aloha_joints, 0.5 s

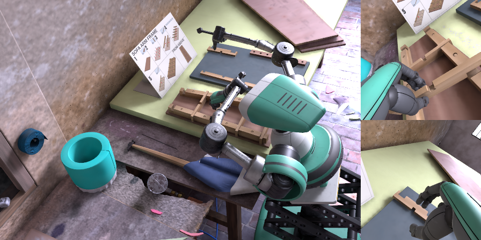R joints 140 71 -104 74 48 -88 88, 620 -636 180, 22 -16 -96, 6 -98 18, 40, tips 15 19 124, 24 75 126, 7 74 125, -10 40 66, -21 39 60. L joints 132 -9 -90 90 70 -88 95, 480 -214 117, 2 -4 -100, -100 9 -2, 7, tips 14 -35 125, 23 -57 126, 6 -58 125, -10 -43 56, -22 -42 51. Torso joints 62. Base. Camera 42 1073 1445, 32 -62 -71, -93 -34 -12
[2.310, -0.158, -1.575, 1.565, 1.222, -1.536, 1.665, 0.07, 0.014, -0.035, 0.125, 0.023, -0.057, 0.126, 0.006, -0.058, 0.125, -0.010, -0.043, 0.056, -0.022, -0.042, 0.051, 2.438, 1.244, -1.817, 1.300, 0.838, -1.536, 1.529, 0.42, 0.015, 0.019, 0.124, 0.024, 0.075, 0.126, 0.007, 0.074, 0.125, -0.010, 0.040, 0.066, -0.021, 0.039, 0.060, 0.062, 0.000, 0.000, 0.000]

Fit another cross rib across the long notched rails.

[2.311, -0.158, -1.573, 1.565, 1.223, -1.537, 1.664, 0.00, 0.016, -0.051, 0.119, 0.022, -0.049, 0.123, 0.005, -0.050, 0.122, -0.010, -0.043, 0.056, -0.022, -0.042, 0.051, 2.327, 1.130, -1.868, 0.785, 1.043, -1.410, 1.383, 0.42, 0.015, 0.019, 0.124, 0.024, 0.075, 0.126, 0.007, 0.074, 0.125, -0.010, 0.040, 0.066, -0.021, 0.040, 0.059, 0.062, 0.000, 0.000, 0.000]
